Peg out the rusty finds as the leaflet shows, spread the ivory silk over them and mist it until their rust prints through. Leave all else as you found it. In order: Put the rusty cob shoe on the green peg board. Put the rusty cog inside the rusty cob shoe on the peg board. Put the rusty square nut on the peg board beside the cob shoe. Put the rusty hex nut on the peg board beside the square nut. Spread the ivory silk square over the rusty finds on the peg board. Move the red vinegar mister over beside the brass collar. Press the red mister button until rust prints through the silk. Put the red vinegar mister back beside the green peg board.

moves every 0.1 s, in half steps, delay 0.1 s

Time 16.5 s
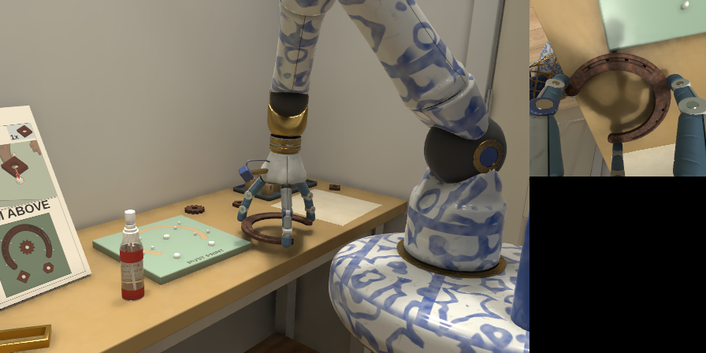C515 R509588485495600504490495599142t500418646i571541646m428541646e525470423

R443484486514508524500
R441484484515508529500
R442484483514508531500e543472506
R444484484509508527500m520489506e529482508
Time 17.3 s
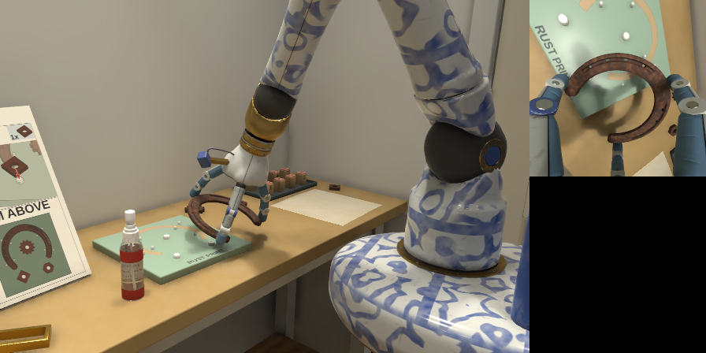C515 R482582479465592519506482598142t500418646i571541646m428541646e532465420

R439490488494508505500
R435492485489508494500
R435494485485506483500
R436498488486506479500
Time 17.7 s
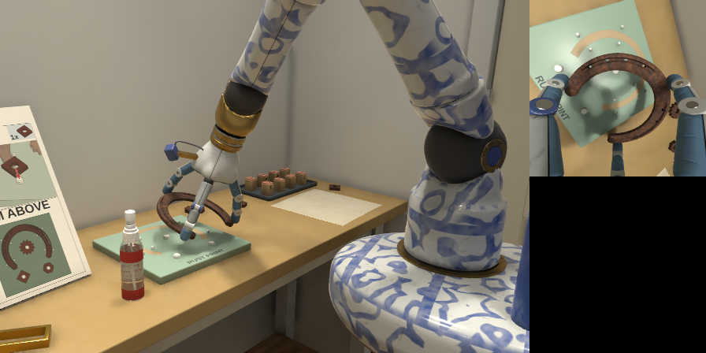C515 R468581475468594514512490599142t500418646i571541646m428541646e522473413

R437502489487508477500
R442508490486510476500
R449512491487510475500
R462510493490506477500e451562515
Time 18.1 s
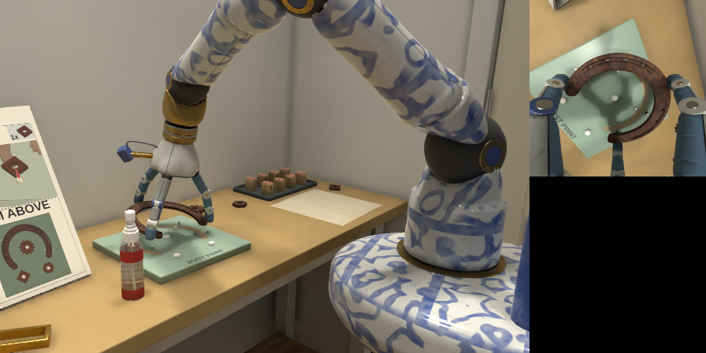C515 R455583473487599505517498598142t500418646i571541646m428541646e508488413

R477506497492504481500
R490502500496504489500
hold
hold
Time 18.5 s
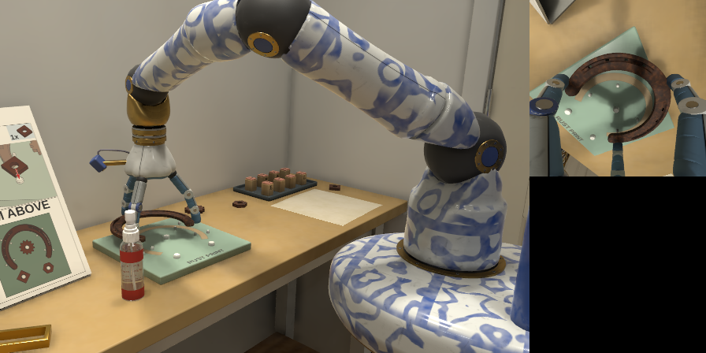C515 R451584472501600500521500598142t500418646i571541646m428541646e503495415

R513502500
R526506502
R532512502
R530516503
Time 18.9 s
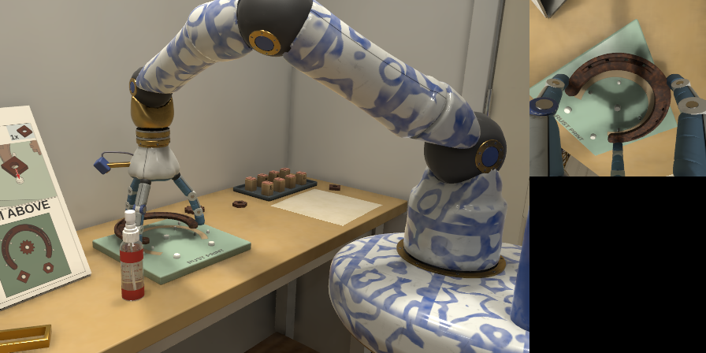C515 R455586472500600500520500598142t500418646i571541646m429541646e505493415

R519520502
R507520501
R503512500
hold
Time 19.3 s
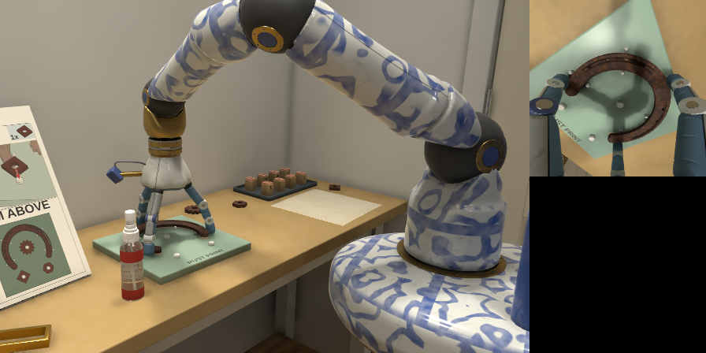C515 R458590473500600500520500598142t500418646i571541646m429541646e504494414

Rt499515504i483491505m521489506
R500500500
R500502500t500511503i487493504m515492505
R500500500t500504501i496498502m505497502
R500496500t500499500i500500501m499500500
R500482500t500499500i501500500m499500500
